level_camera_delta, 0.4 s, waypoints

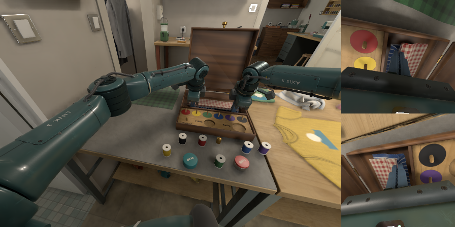R 293 351 487, 7 94 34, -20 34 -92, 2. L 108 352 529, 6 94 34, 21 -34 92, 2. Base. Head 12 38. Camera 390, 0 61 79, 100 0 0

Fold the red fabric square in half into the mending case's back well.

R500499503500500500514 L501499503500500500513 B500500500
